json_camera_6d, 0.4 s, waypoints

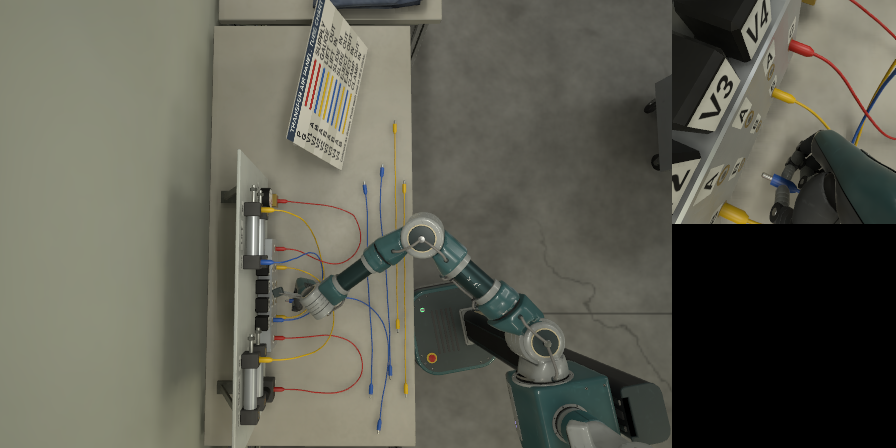R -127 240 1257, -35 63 70, 2 -74 67, 0, tips 18 36 106, 18 57 108, 7 45 63, -10 42 56, -20 38 54. Camera 1320, 0 -7 -100
{"arm": {"position": [-0.127, 0.240, 1.257], "rotation": [-0.936, -0.254, -0.244, 0.024, -0.738, 0.675], "gripper": 0.000, "thumb": [0.018, 0.036, 0.106], "index": [0.018, 0.057, 0.108], "middle": [0.007, 0.045, 0.063], "ring": [-0.010, 0.042, 0.056], "little": [-0.020, 0.038, 0.054]}}

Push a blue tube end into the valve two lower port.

{"arm": {"position": [-0.136, 0.240, 1.257], "rotation": [-0.945, -0.244, -0.219, 0.034, -0.738, 0.674], "gripper": 0.001, "thumb": [0.021, 0.057, 0.092], "index": [0.024, 0.036, 0.093], "middle": [0.007, 0.045, 0.063], "ring": [-0.011, 0.042, 0.056], "little": [-0.020, 0.038, 0.055]}}
